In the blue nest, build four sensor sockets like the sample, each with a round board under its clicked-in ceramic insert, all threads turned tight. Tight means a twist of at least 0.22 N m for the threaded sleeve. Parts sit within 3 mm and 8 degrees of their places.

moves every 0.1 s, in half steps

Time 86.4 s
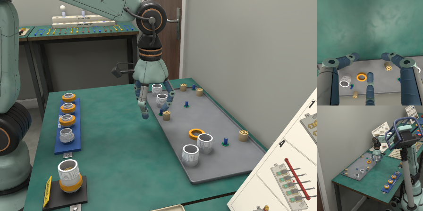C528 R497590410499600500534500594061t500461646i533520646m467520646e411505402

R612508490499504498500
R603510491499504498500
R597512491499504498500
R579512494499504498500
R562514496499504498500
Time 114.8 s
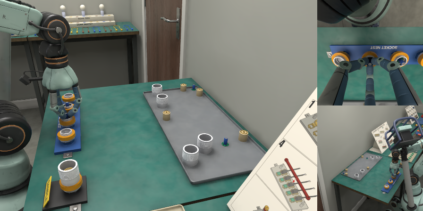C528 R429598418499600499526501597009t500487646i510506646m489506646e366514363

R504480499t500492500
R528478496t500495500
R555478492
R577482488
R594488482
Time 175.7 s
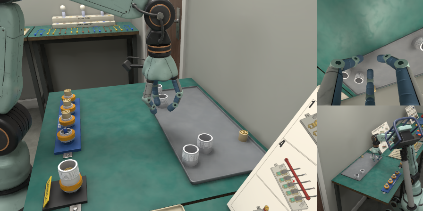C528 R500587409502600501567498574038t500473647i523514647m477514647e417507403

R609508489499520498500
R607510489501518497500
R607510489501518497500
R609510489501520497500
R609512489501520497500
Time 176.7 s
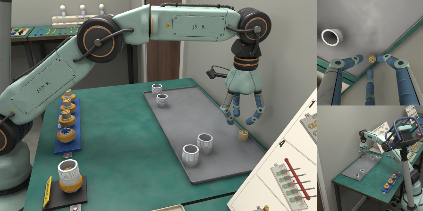C528 R556594403505600501590495543039t500472647i523514647m477514647e467540401

R527512498501520497500
R515510499502516499500
R504508500502510499500
R502506499499506498500
R500502500500504500500
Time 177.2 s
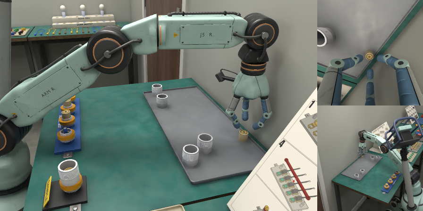C528 R560596402506600501595494531039t500472647i523514647m477514647e471545400

hold
hold
hold
R498510501
R496520501
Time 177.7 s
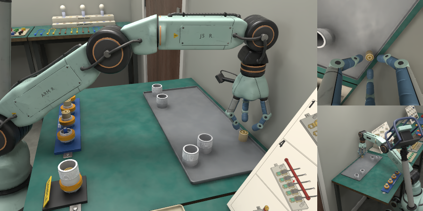C528 R560598402505600502595494530039t500472647i523514647m477514647e470545400

R498528501
R500530500
R500526500
R500518500
R498512501
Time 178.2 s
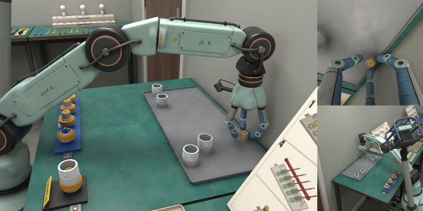C528 R560604402505600502595494530039t500472647i523514647m477514647e470544400

R500506500
hold
hold
Rt500506500i495497500m504497500
hold
Rt500506500i495497500m505497500
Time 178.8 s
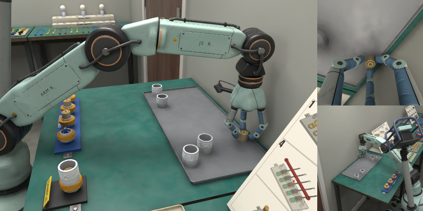C528 R560605402506600502595494530030t500477647i520512647m480512647e470543401

Rt500506500i495497500m505497500
Rt500506500i495497500m505498500
Rt500506500i495497500m505497500
Rt500502499i498499499m502499499
Rt500509495i488493493m512493493
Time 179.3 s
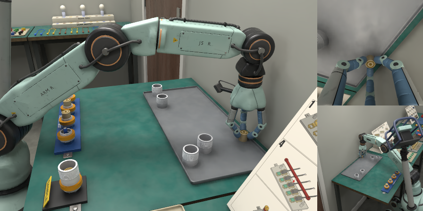C528 R560605402506600502595494530022t500482647i516510647m483510647e470543401

Rt500518490i477487485m523487485
Rt500523486i471483479m529483479
R500498500i472484480m528484480
R500490500
R496478500500496500500t500521488
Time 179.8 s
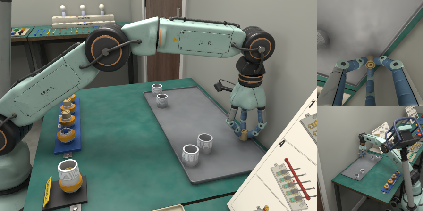C528 R560603402505600502595494531018t500484646i515509646m485510646e470543400

R487464500500492500500
R468456499500488500500
R442454498500484500500
R419458496500482500500
R404466495500480500500
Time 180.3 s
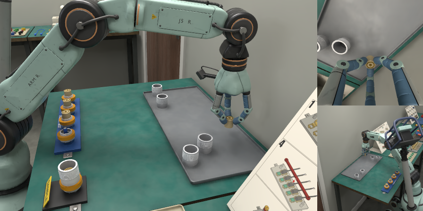C528 R545592402506600502590494544018t500484646i515509646m485510646e458530401

R395472495498480501500
R393476495499480503500m527482480
R394482497501480502500
R394484497501480502500
R393486495499482503500
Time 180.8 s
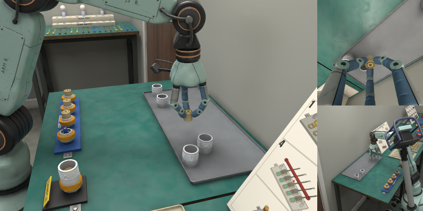C528 R519587401506600503581494559018t500484646i514509646m484509646e430511402

R392490496499482503500
R392492496499480503500
R392492496501480502500
R393492495501480502500
R393494495499480503500
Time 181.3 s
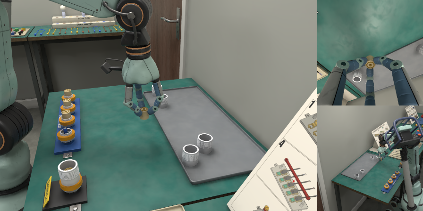C528 R486585400505600504567494574018t500484646i514509646m484509646e401504403

R393496495499480503500
R393498495501482502500
R392500496501482502500
R393502495499480503500
R398504496499480503500
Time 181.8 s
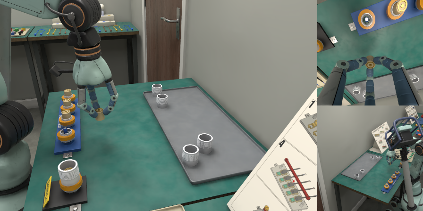C528 R459585399504600504554494584018t500484646i514509646m484509646e372507408

R402504496501480502500
R414506498501480502500
R431508498499480503500
R450508498499480503500
R467510497501482502500
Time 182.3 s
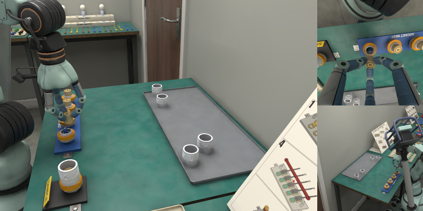C528 R436588398503600505535494594018t500484646i514509646m484509646e352516417

R480510499501484502500
R491508499501486502500
R499506498501490502500
R502504499
R500502500
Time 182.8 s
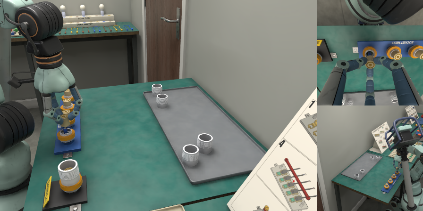C528 R435590398501600506526494596018t500484646i514509646m484509646e352516420

hold
Rt500521489i472485480m528484480
hold
hold
R500504500
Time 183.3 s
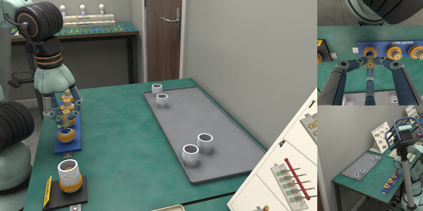C528 R434590398501600506526494596018t500484646i514509646m484509646e351516420

R497510499
R497518499
R500522500499500498500
R500522500
R500516500
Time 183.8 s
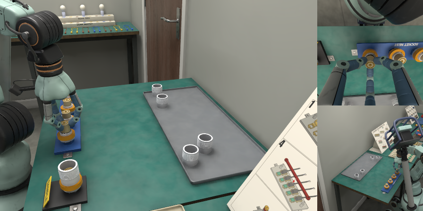C528 R434595398502600506526494596018t500484646i514509646m484509646e351516419

R500512500
R500510500
R500506500
R500504500
hold
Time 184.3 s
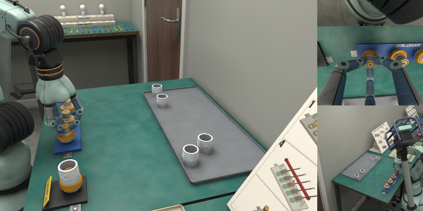C528 R434597398502600506526494596018t500484646i514509646m484509646e352516418

hold
R500506500
R500508500
R500510500i474484481
R500514500
R500516500
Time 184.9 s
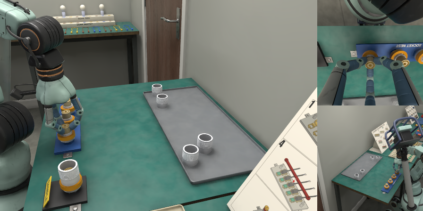C528 R434597398502600505526494596018t500484646i514509645m484509646e352516417

R500518500
Rt500522487m527484481
R500514500
R500510500
R500504500
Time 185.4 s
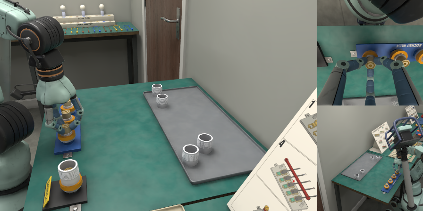C528 R434597398502600505526494596018t500484645i514509645m484510646e352516417

R500498500
R500494500
R500494500
R500494500
hold
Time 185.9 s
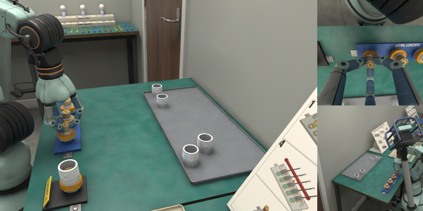C528 R434596398502600506526494596018t500484645i514509645m484509646e351516418

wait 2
R500502500
R500504500
R500506500
R500506500
hold
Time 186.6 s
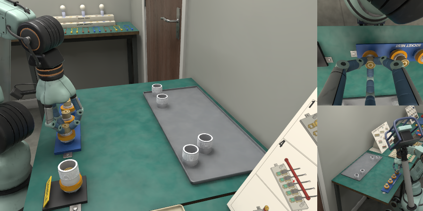C528 R434597398502600506526494596018t500484645i514509645m484510646e352516417

hold
Rt500511495i486491492m515491492
R500500500t500501500i499500500m501500500
R500498500t500498500i502501500m498501500
R500496500t500496500i503502500m497502500
R500488500t500489500i509505500m491505500
R501478502t500483500i515508500m486508500
